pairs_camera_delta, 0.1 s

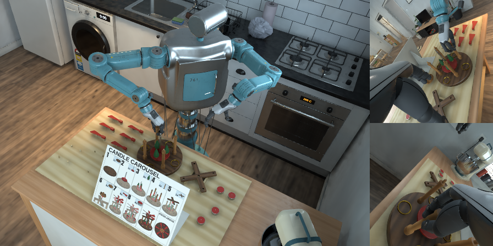R -146 43 1684, -7 70 71, 78 48 -40, 5, tips 15 37 124, 24 55 126, 6 59 125. L 156 -8 1563, -8 70 71, 93 -20 31, 96, tips 15 12 123, 21 -106 124, 4 -106 125. Base. Camera 2264, 8 -71 -70

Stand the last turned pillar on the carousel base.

R: position x=-1 y=+3 z=+4 rotation rx=-0.1 ry=+0.0 rz=+0.0 grip=-5 thumb thumb_x=+1 thumb_y=+8 thumb_z=-2 index index_x=-1 index_y=-4 index_z=-1 middle middle_x=+0 middle_y=-5 middle_z=-2 | L: position x=+0 y=+0 z=+0 | base forward=+0 left=+0 turn_left=+0.0
